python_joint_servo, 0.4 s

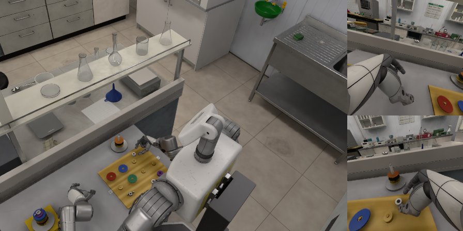R joints 2 42 -52 107 -22 -38 122, 514 -166 46, 29 61 -74, 90 -43 0, 19, tips 14 25 134, 17 73 135, 7 47 79, -11 43 71. L joints 6 58 -33 107 -148 24 -98, 520 231 99, 22 -68 -70, -95 -31 0, 45, tips 12 -9 134, 16 -93 136, 7 -47 81, -11 -43 72. Torso joints 896. Camera -155 612 1523, 35 -58 -74, -77 -63 13
right.servo_j([0.041, 0.725, -0.900, 1.861, -0.386, -0.662, 2.127])
right.gripper.move(0.019)
right.move_thumb(0.014, 0.025, 0.134)
right.move_index(0.017, 0.073, 0.135)
right.move_middle(0.007, 0.047, 0.079)
right.move_ring(-0.011, 0.043, 0.071)
left.servo_j([0.096, 1.013, -0.574, 1.874, -2.581, 0.412, -1.718])
left.gripper.move(0.045)
left.move_thumb(0.012, -0.009, 0.134)
left.move_index(0.016, -0.093, 0.136)
left.move_middle(0.007, -0.047, 0.081)
left.move_ring(-0.011, -0.043, 0.072)
torso.move(0.896)

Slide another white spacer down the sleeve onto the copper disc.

right.servo_j([0.040, 0.720, -0.898, 1.846, -0.387, -0.644, 2.127])
right.gripper.move(0.012)
right.move_thumb(0.014, 0.030, 0.133)
right.move_index(0.017, 0.069, 0.135)
right.move_middle(0.007, 0.047, 0.076)
right.move_ring(-0.011, 0.043, 0.068)
left.servo_j([0.095, 1.013, -0.574, 1.875, -2.582, 0.413, -1.717])
left.gripper.move(0.044)
